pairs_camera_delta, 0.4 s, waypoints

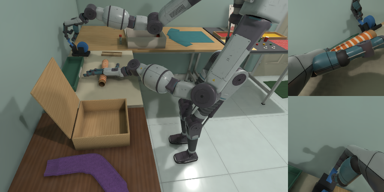R -541 -426 1202, -33 72 61, -94 -26 -21, 5, tips 22 40 153, 24 76 155, 8 55 93. L -266 -82 1090, -52 64 56, 85 33 41, 119, tips 155 -9 50, 37 -177 119, 6 -190 125. Base. Camera 1384, 6 -77 -64

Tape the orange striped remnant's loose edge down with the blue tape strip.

R: position x=-6 y=-2 z=-2 rotation rx=-0.1 ry=-0.5 rz=+0.6 grip=-5 thumb thumb_x=-1 thumb_y=+6 thumb_z=+0 index index_x=+0 index_y=-6 index_z=+0 middle middle_x=+0 middle_y=+0 middle_z=+0 | L: position x=+1 y=+2 z=+1 rotation rx=+0.1 ry=+0.0 rz=+0.0 thumb thumb_x=+0 thumb_y=+0 thumb_z=+0 index index_x=+1 index_y=+0 index_z=+0 middle middle_x=+0 middle_y=+0 middle_z=+0 | base forward=+0 left=+0 turn_left=+0.0
